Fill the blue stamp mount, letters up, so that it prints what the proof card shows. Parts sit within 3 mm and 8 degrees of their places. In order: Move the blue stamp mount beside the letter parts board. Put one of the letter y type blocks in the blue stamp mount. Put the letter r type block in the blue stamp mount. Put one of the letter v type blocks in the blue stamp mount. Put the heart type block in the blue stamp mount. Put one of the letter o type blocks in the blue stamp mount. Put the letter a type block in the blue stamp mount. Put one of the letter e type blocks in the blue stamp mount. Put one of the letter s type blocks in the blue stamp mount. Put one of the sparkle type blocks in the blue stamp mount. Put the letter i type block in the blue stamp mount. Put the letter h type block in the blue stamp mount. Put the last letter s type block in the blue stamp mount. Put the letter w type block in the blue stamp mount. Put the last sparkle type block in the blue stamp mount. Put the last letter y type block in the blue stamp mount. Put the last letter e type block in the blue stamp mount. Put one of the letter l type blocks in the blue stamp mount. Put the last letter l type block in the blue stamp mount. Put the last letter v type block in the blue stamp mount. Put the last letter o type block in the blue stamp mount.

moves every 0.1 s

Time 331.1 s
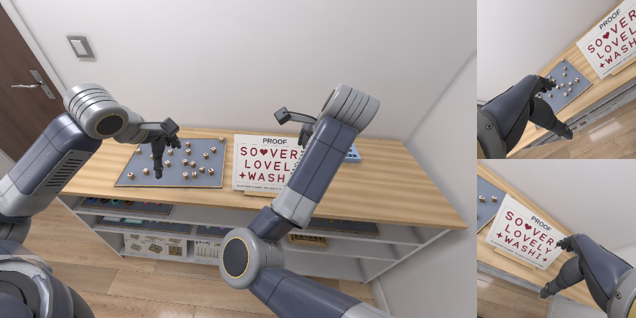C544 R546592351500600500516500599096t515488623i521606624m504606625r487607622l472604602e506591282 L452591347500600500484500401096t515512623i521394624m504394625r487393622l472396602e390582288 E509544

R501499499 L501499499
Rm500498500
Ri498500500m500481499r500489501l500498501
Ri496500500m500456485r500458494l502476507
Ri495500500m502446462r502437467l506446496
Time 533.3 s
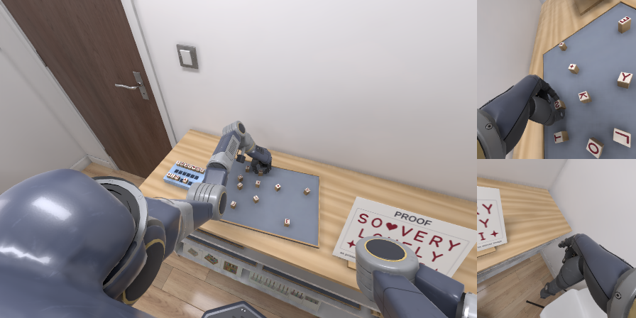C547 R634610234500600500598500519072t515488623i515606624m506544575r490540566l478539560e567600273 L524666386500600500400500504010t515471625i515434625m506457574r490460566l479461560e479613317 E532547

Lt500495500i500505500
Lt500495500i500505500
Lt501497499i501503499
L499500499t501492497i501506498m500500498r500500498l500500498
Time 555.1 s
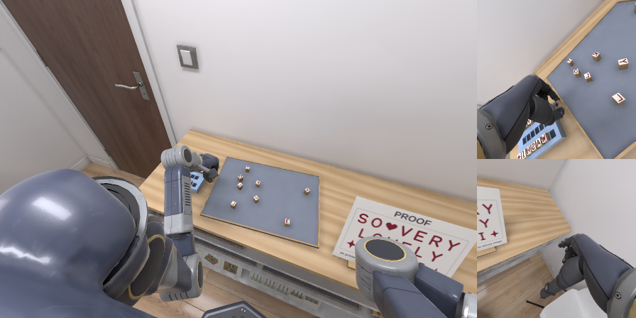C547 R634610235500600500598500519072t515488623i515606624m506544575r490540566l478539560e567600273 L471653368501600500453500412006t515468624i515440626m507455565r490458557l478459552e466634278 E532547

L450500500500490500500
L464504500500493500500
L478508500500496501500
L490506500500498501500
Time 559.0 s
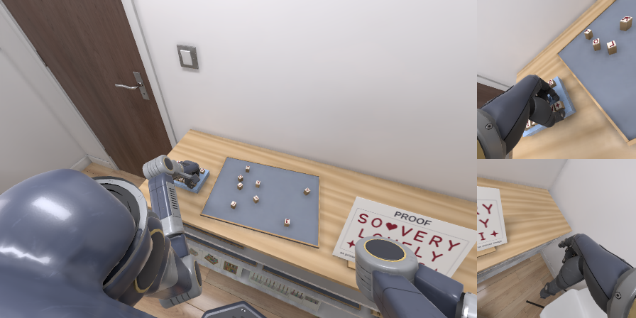C547 R634610235500600500598500519072t515488623i515606624m506544575r490540566l478539560e567600273 L454663369500600500465500406013t515473624i516434626m507456569r490460562l478459555e465634276 E532547

L500494499m500501504r500500502l501502503
L500484499r500500502l501501503
L510479496500503500500m500500502r500500502
L529483492500509500500m499499502l500500501
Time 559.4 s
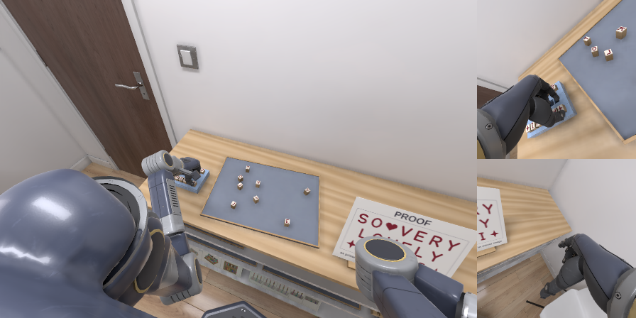C547 R634610235500600500598500519072t515488623i515606624m506544575r490540566l478539560e567600273 L458657368500600500461500408012t515473624i516433626m507457573r490460565l479461559e465634277 E532547

L546490487500514500500r500500501
L555497484500516500500
L559500484500517500500
L559501484500518500500
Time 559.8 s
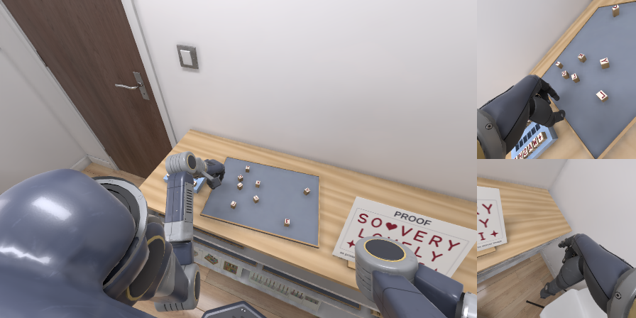C547 R634610235500600500598500519072t515488623i515606624m506544575r490540566l478539560e567600273 L482655362499600500440500420013t515473624i516433626m506457574r490460566l479461559e465634273 E532547

L559501484500518499500
L559502484500518499500
L557502485500518499500
L553502486500517499500
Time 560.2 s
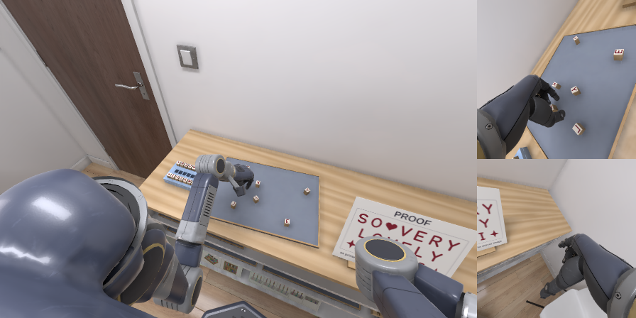C547 R634610235500600500598500519072t515488623i515606624m506544575r490540566l478539560e567600273 L508657355500600500421500439013t515473624i516433626m506457574r490460566l479461559e465634273 E532547

L542505488500513500500
L526510492500507500500
L512510496500503499500
hold
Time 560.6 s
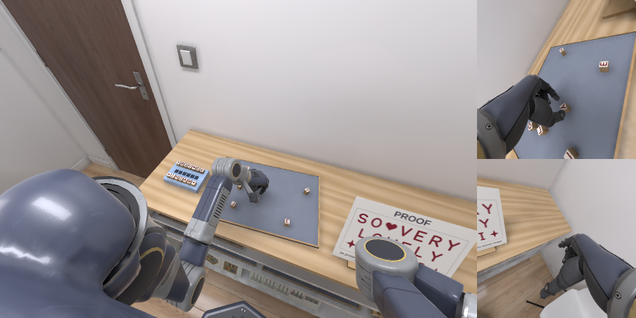C547 R634610235500600500598500519072t515488623i515606624m506544575r490540566l478539560e567600273 L518660353500600500415500448013t515473624i516433626m506457574r490460566l479461559e466634275 E532547

hold
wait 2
L499500500
hold
hold
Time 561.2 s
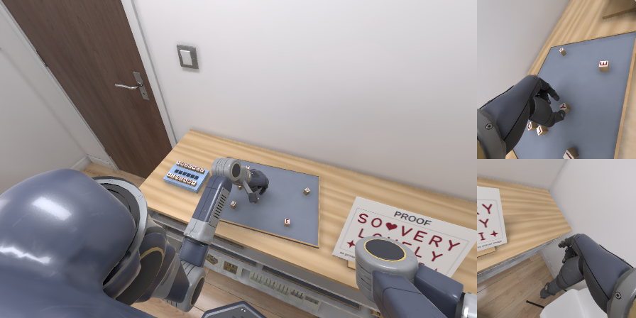C547 R634610235500600500598500519072t515488623i515606624m506544575r490540566l478539560e567600273 L518660353500600500415500447013t515473624i516433626m506457574r490460566l479461559e466634275 E532547

hold
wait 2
L499505498t500501500i499499500
L498511498501501500500
L498514498
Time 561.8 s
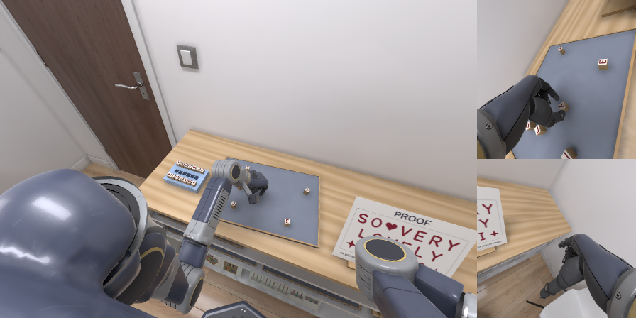C547 R634610235500600500598500519072t515488623i515606624m506544575r490540566l478539560e567600273 L517662353500600500415500448013t515473624i515433626m506457574r490460566l479461559e465634274 E532547

L499513499500500500500
L499508499
hold
hold
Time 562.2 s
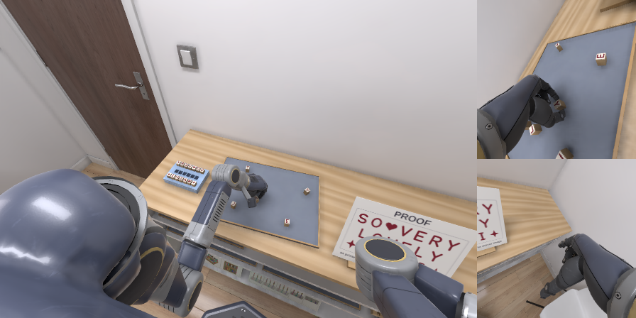C547 R634610235500600500598500519072t515488623i515606624m506544575r490540566l478539560e567600273 L517667352500600500415500448014t515474624i515432626m506456574r490460566l479461559e465634272 E532547

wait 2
Lt500496500i500506500
Lt500495500i500507500
Lt500495500i501508499
Lt500496500i501508499
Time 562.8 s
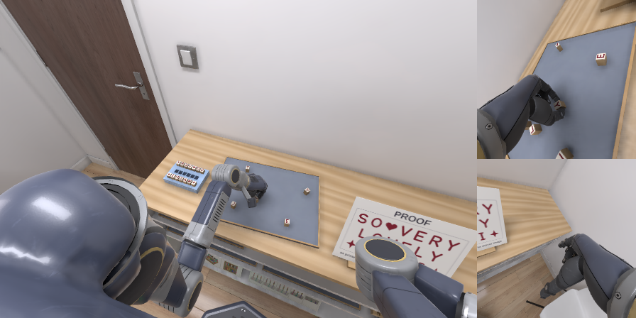C547 R634610235500600500598500519072t515488623i515606624m506544575r490540566l478539560e567600273 L517666352500600500415500448006t515469624i515439626m506456574r490460566l479461559e465634272 E532547

Lt500496500i501506500
Lt500497499i500503499
Lt501493498i501507497m500500497r500500498l500500498
Lr500500497
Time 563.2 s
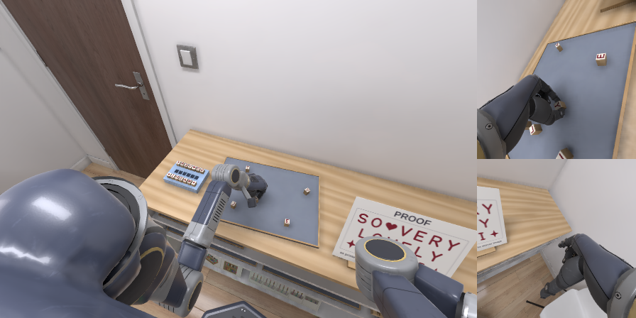C547 R634610235500600500598500519072t515488623i515606624m506544575r490540566l478539560e567600273 L517666352500600500415500448005t515469625i516441626m506456573r490460565l479461559e465634272 E532547

L500498500t500491498i501508498m501500497l501500497
L500490500m501500497r500500497
L499479500500499500500m500500497r500500497l501499498
L492470502500495500500t501492498m500500497l500500498
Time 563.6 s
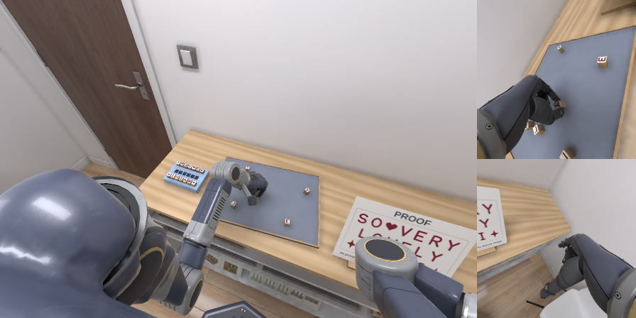C547 R634610235500600500598500519072t515488623i515606624m506544575r490540566l478539560e567600273 L517662353500600500415500448004t515468624i516441626m507456569r491460561l479460556e465634274 E532547

L484467505500489500500m500500497r499500497l500500498
L472478510500480500500
L463492514500473500500m500500497r500499498l500499498
L459499515500470500500
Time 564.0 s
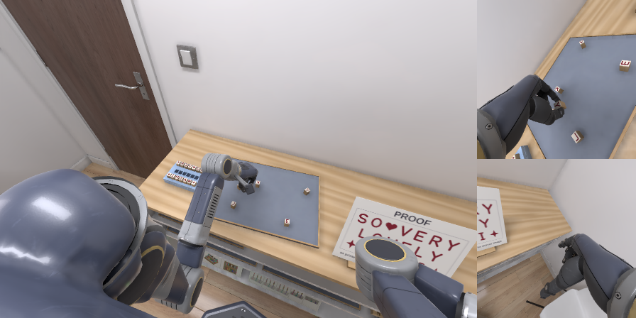C547 R634610235500600500598500519072t515488623i515606624m506544575r490540566l478539560e567600273 L506653357500600501433500426004t515468624i516441626m507456566r490460559l479460553e465634273 E532547

L459499516500469500500
L459499516500469500500r499498499l500499499
L459500516500469500500
L458499516500469501500
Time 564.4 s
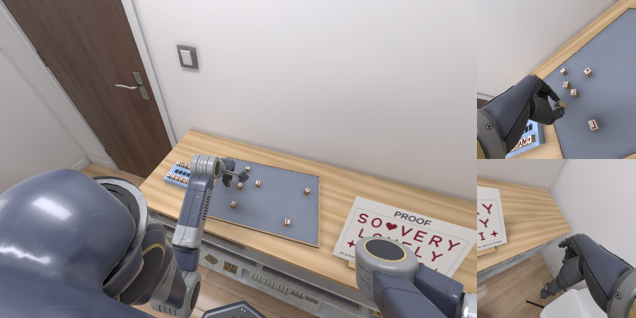C547 R634610235500600500598500519072t515488623i515606624m506544575r490540566l478539560e567600273 L488653364501600500474500404004t515468624i516441626m507456565r490458557l478459552e464634271 E532547

L459499516500470501500
L459499516500470500500
L459499516500469500500
L459499515500469500500
